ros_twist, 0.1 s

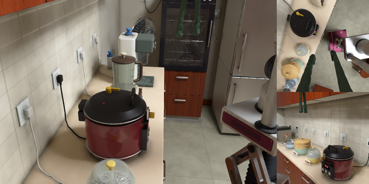R 146 422 567, 0 1 -100, 3 -100 -1, 56. Camera -568 984 760, 80 -42 -43, -46 -89 2

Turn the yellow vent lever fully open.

twist: {linear: {x: 0.175, y: 0.094, z: -0.139}, angular: {x: 0.02, y: -0.03, z: 0.63}}
gripper: {position: 0.040}
